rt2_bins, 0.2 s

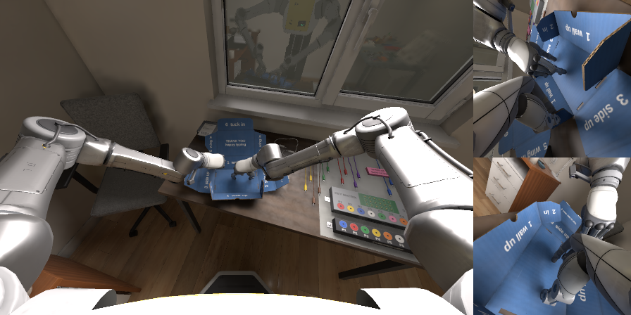R 594 -28 18, 15 1 -99, 5 100 2, 41, tips 12 11 134, 16 88 135, 7 47 76, -11 44 68. L 646 106 68, 61 15 -77, -12 99 10, 0, tips 17 -41 134, 18 -54 135, 7 -49 68, -11 -46 60. Base. Head 0 49. Camera 132 1 706, 66 0 -75, 0 -100 0

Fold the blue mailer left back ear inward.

0 128 128 128 128 128 128 192 128 127 128 128 130 128 128 128 127 128 129 127 120 128 125 128 128 128 255 128 128 128 128 128 128 128 128 128 128 128 128 128 128 128 128 128
